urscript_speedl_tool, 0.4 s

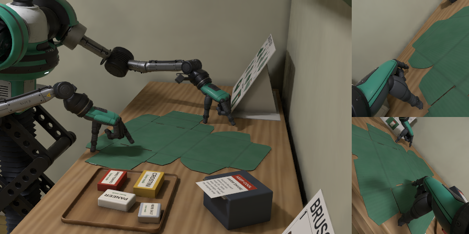R -179 510 1249, 16 99 2, 96 -16 22, 72, tips 15 -12 123, 15 106 124, 6 43 75, -10 40 66, -21 39 60. L 163 513 1489, 14 99 -10, -78 17 61, 72, tips 15 12 123, 15 -106 124, 6 -44 74, -10 -40 66, -21 -39 60. Base. Camera 533, 1 32 95, 100 -2 0

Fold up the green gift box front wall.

speedl(in_tool([0.001, -0.004, 0.013, 0.00, 0.00, 0.00]), a=5) # right
rq_move(65) # right
set_thumb([0.000, 0.000, 0.000]) # right
set_index([0.000, 0.000, 0.000]) # right
set_middle([0.000, 0.000, 0.000]) # right
set_ring([0.000, 0.000, 0.000]) # right
set_little([0.000, 0.000, 0.000]) # right
speedl(in_tool([-0.001, 0.002, 0.012, 0.00, 0.00, 0.00]), a=5) # left
rq_move(65) # left
set_thumb([0.000, 0.000, 0.000]) # left
set_index([0.000, 0.000, 0.000]) # left
set_middle([0.000, 0.000, 0.000]) # left
set_ring([0.000, 0.000, 0.000]) # left
set_little([0.000, 0.000, 0.000]) # left
set_base([0.000, 0.000, 0.000])
